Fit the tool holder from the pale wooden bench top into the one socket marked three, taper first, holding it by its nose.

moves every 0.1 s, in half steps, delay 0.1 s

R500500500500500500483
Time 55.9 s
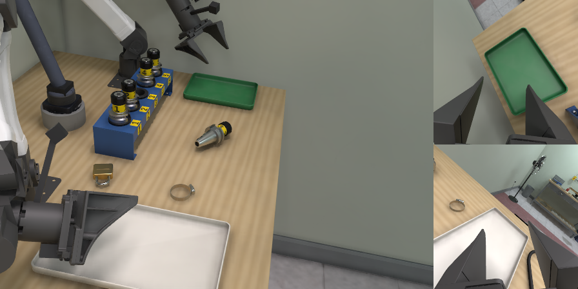C535 R481611374593528523535436432075 L516615531559579484428542445075

R504500514493494497500
R512502533485484496500
R519504550476476492500
R523508557473474492500
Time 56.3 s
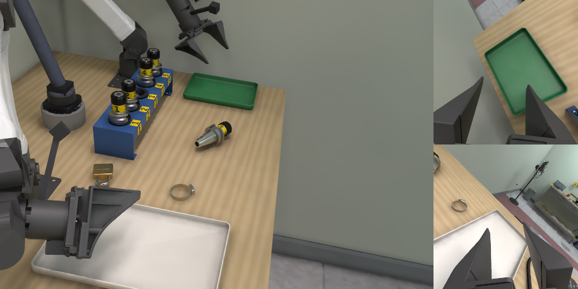C535 R482611378592527527538431438058 L515615531559579484428542445075

R524508561471472493500
R524510561471472493500
R525508563470472491500
R525508560471472493500
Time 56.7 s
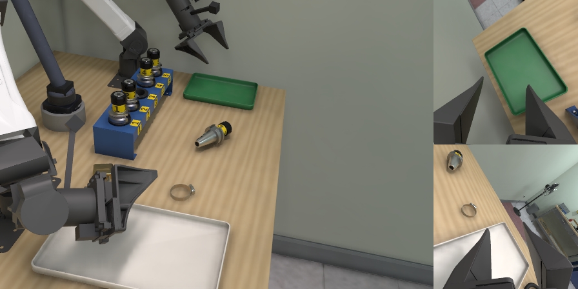C535 R487611389588527540543419461058 L516615531559579484428542445075

R528508561471472493500
R530508557471472493500
R533504553470472491500
R534502554469472489500
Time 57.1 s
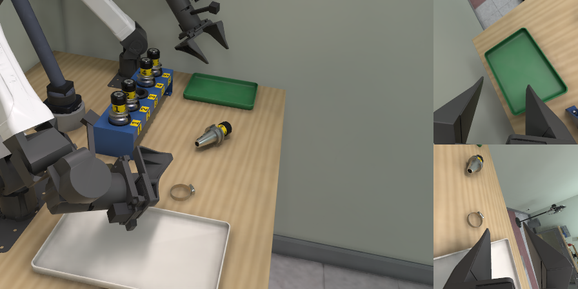C535 R492613402580531551544412484058 L515615531559579484428542445075

R532502558468472488500
R530504559468470488500
R528506561469470489500
R528510563468470492500
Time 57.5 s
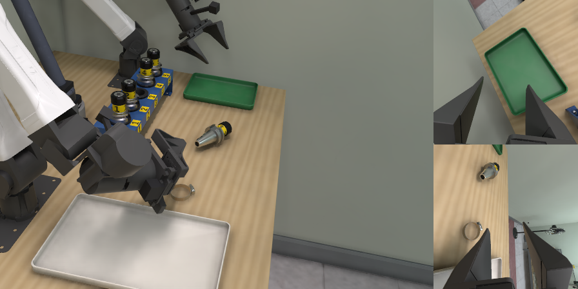C535 R497614414571536560538408510058 L515615531559579484428542445075

R523514564470470494500
R523514559471470493500
R523512557471470493500
R525510556471470493500
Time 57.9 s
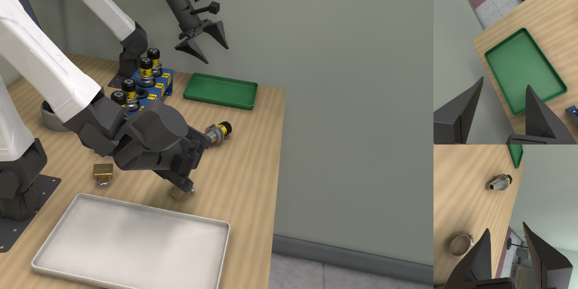C535 R502616426561544566528410534058 L515615531559579484428542445075

R525510553471470493500
R525510553471470493500
R524510554470470491500
R523508552470472491500
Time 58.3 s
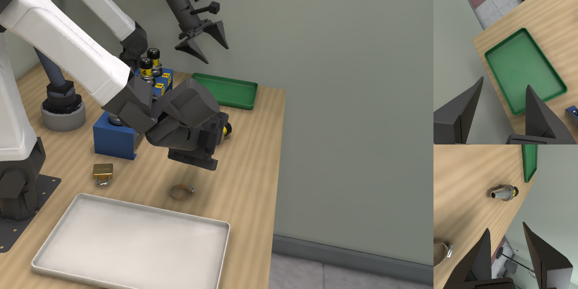C535 R506617437551554568514418555058 L515615531559579484428542445075

R522510548471472493500
R521510546471470493500
R518512546468470492500
R517512544468470492500
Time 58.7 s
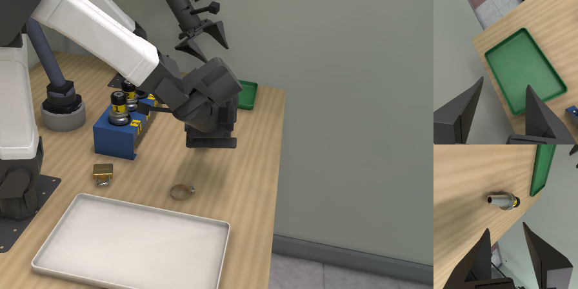C535 R510618446541563566497429570058 L515615531559579484428542445075

R518514541470470491500
R518514538471470493500
R517514537471470493500
R519514536470470491500
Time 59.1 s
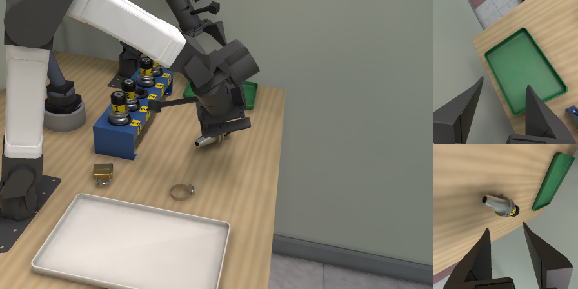C535 R513620454533573560478444580058 L515615531559579484428542445075

R515514533470470491500
R513514530471470493500
R512514528471470493500
R510514527470470491500
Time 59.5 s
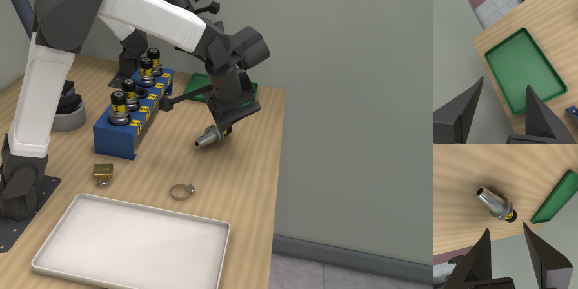C535 R516622461526581552458461582058 L515615531559579484428542445075

R510514522470470491500
R508514519468470492500
R507516514470470494500
R505516511471470493500
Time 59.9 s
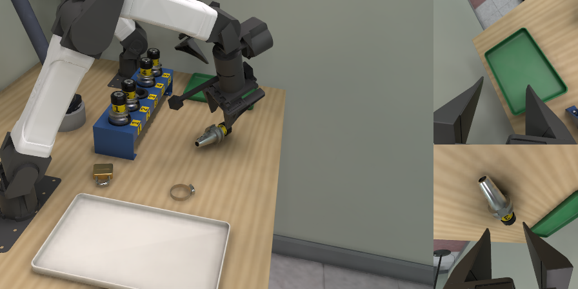C535 R518624465523589540440480578058 L516615531559579484428542445075

R506516508470470491500
R504516507470470491500
R503514505477476494500
hold
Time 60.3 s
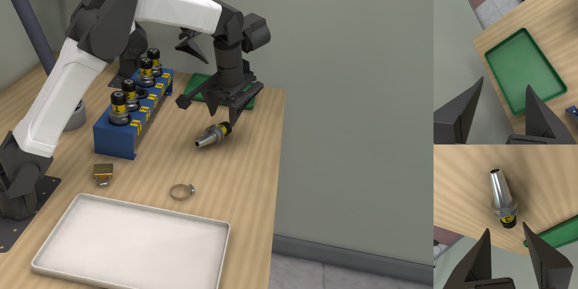C535 R519626466522593528425498567058 L515615531559579484428542445075

hold
R501508502
R503524508497502499500
R506540516499504498500
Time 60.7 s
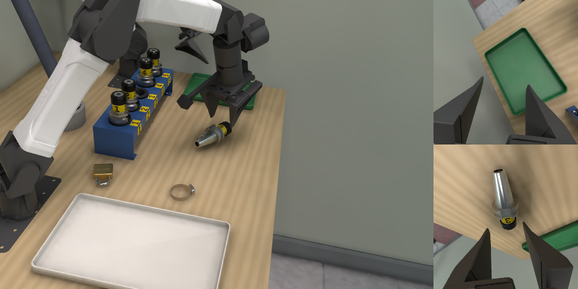C535 R519626467522594526424499565058 L515615531559579484428542445075

R506554520501506497500
R503562515500506500500
R502560511498504501500
R501550504
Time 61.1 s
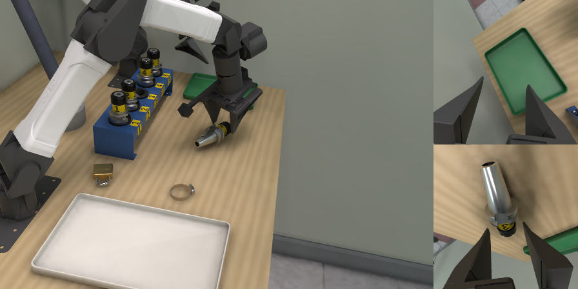C535 R521633470525593528426500567058 L516615531559579484428542445075

R498536501
R497526499
hold
hold
R497520499497502502460
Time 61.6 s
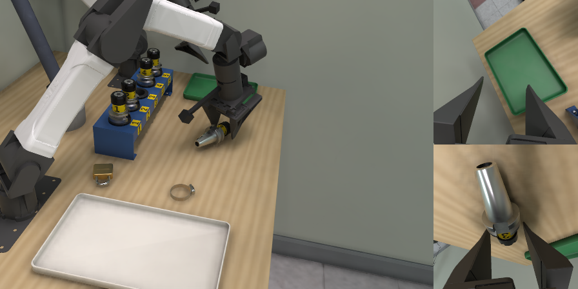C535 R521636471525593528426500567058 L515615531559579484428542445075

R497520499497502502460
R497518499497502502460
R499516498497502502467
hold
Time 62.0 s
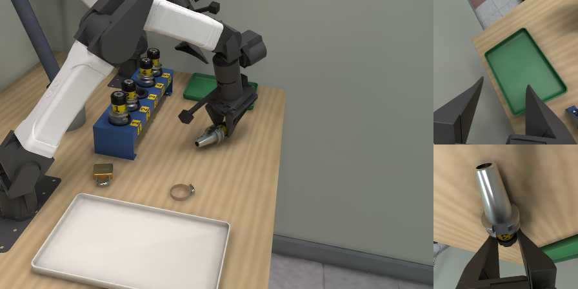C535 R521637471524593528426500567034 L515615531559579484428542445075

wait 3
R501486502499500498508
R501458502501500497500
R496430493
R490406485501500497500
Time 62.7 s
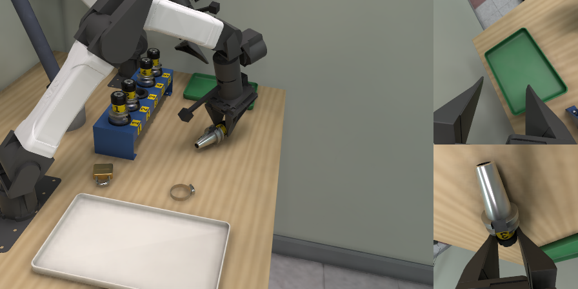C535 R521635470523593527426499567034 L516615531559579484428542445075

R479390476501500497500
R471378467502500499500
R470376462502500499500
R472380461503500498500
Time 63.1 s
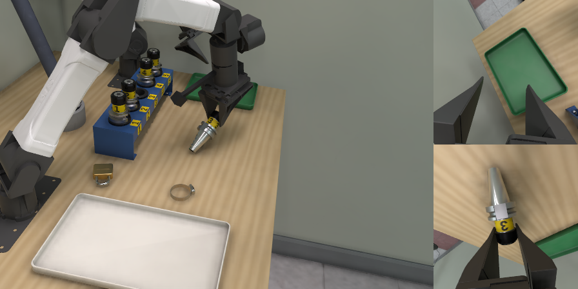C535 R514624464517596522426498567034 L515615531559579484428542445075

R478392467506500494500
R484404472506498491500
R492420484
hold
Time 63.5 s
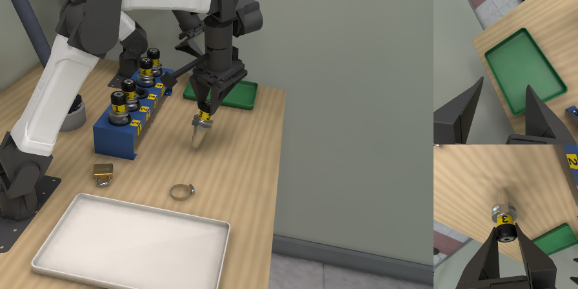C535 R509614457513597519426497567034 L516615531559579484428542445075

R506444501509500489500
hold
hold
R493436512512498485490
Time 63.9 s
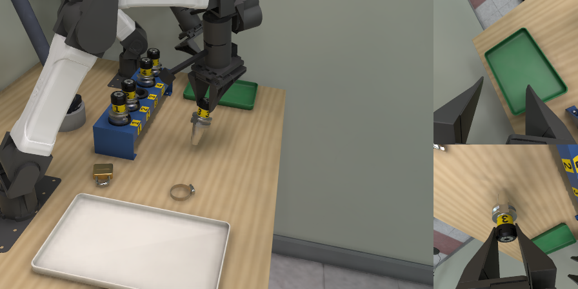C535 R508612456513597519426497567034 L515615531559579484428542445075

R478420522512496482500
R462402533514494478500
R443396545516492477500
R431396555519492478500
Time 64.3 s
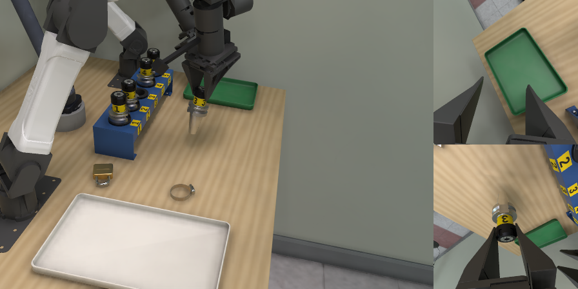C535 R504605461518596522424499564033 L515615531559579484428542445075

R425402557521492481500
R424414555521492481500
R424422555523492480500
R426430554524492482500
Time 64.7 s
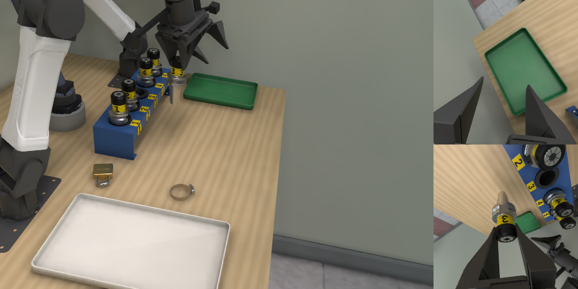C535 R489594472523592531419500559033 L515615531559579484428542445075

R431436551527494482500
R439444545527494482500
R446450538528496484500
R458456530527496487500
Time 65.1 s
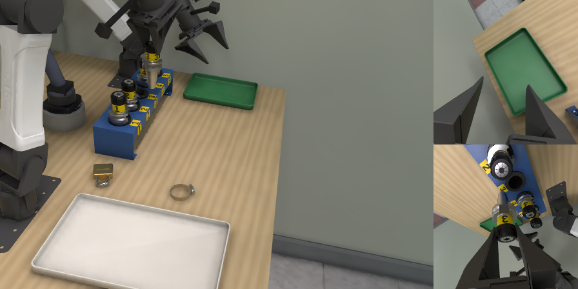C535 R474590480525589539416499554033 L516615531559579484428542445075

R467458527527498487500
R484458520
R499454517
hold
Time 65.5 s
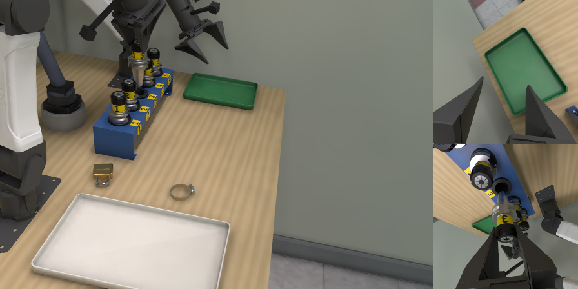C535 R467591482524587543415498552033 L516615531559579484428542445075

hold
R509460518
R511470519
R511480519522502490500
R511486519
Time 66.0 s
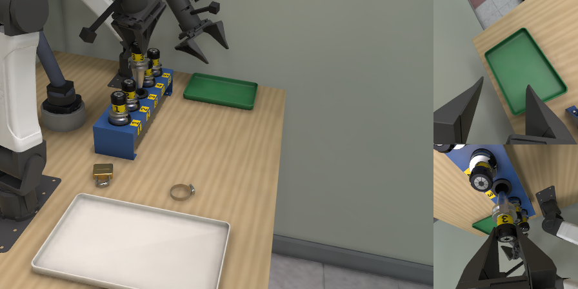C535 R467593482525587543415498552033 L516615531559579484428542445075

R511488519522500490500
R512488521
R510490522
R510490522
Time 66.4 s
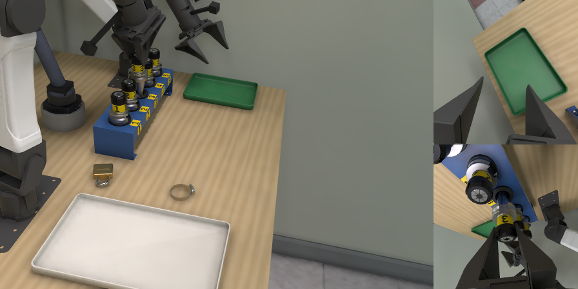C535 R467600482525587543415498553033 L515615531559579484428542445075

R511490519521500491500
R511490519517500493500
R508490516514500493500
R507490510511500495500
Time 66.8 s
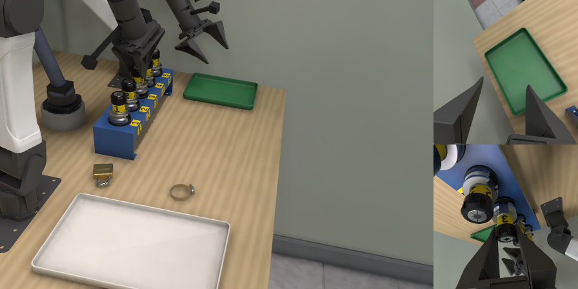C535 R467607482524587543415498553033 L516615531559579484428542445075

R505494504508500497500
R502498499503500498500
R503500498
R503500498
hold
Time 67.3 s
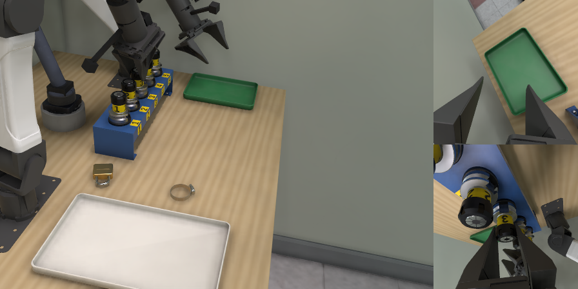C535 R467609482524587543415498553033 L515615531559579484428542445075

hold
R503500498502500499521
hold
hold
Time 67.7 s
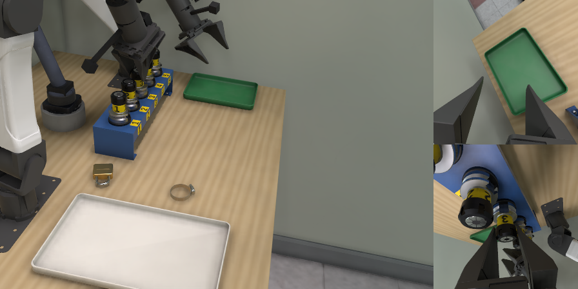C535 R467609482524587544415497552046 L515615531559579484428542445075

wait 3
R501490497
R498470494
R496448486
R498422482
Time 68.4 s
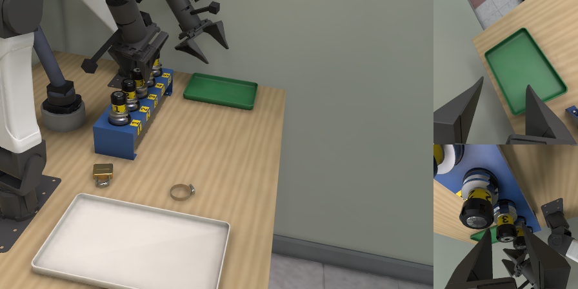C535 R466608481524587543415498552054 L516615531559579484428542445075

R498410472
R502410460
R504424445
R505440439
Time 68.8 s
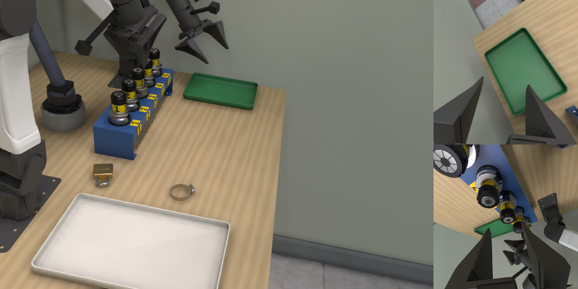C535 R466595476524587543415498553054 L515615531559579484428542445075

R503458440502498499500
R502470446500498500500
R500480460
R499490477501498502500
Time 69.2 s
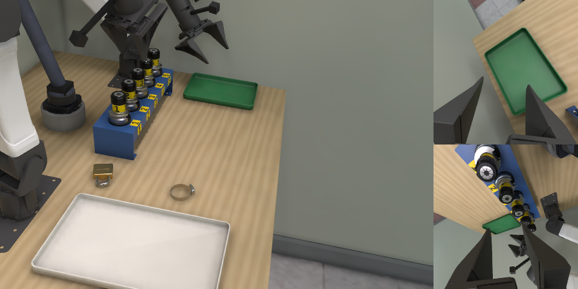C535 R467588465525587543415498553054 L515615531559579484428542445075

R497496488
hold
hold
hold
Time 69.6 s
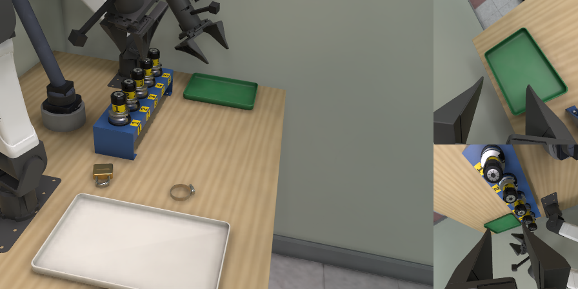C535 R468587463525587543415498553054 L515615531559579484428542445075

hold
hold
hold
hold
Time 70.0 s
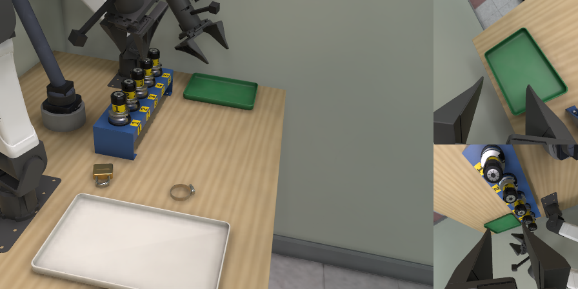C535 R468587463525587543415498553054 L515615531559579484428542445075

hold
hold
hold
hold
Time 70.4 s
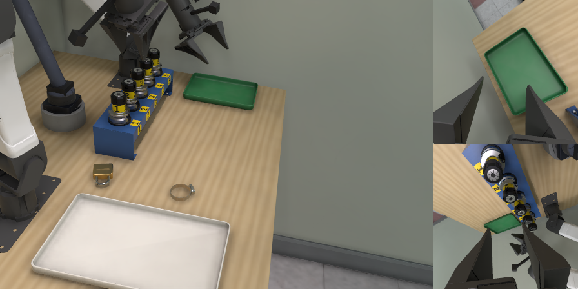C535 R468587463525587543415498553054 L515615531559579484428542445075

done
